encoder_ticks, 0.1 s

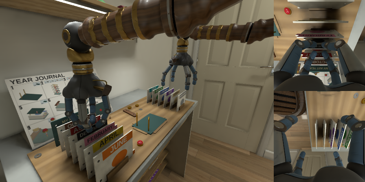R joints 17 -4 -15 100 -1 -95 43, 507 -246 985, 0 0 -100, 71 -71 0, 178, tips 0 -99 179, 98 0 179, 0 98 179, -98 0 179. L joints -1 12 9 72 -2 -85 -52, 619 297 926, -1 0 -100, -71 71 0, 30, tips 0 24 179, 26 0 179, 0 -26 179, -26 0 179. Torso joints 742. Base. Camera 249 504 1168, 59 -75 -30, -79 -61 -1
2241,1999,1874,3181,2033,962,2540,178,0,-99,179,98,0,179,0,98,179,-98,0,179,2042,2186,2145,2873,2030,1085,1451,30,0,24,179,26,0,179,0,-26,179,-26,0,179,742,0,0,2048

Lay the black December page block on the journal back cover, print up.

2241,1998,1875,3183,2033,962,2539,178,0,-99,179,98,0,179,0,98,179,-98,0,179,2046,2193,2147,2839,2029,1114,1446,21,0,19,179,21,0,179,0,-21,179,-21,0,179,742,0,0,2048
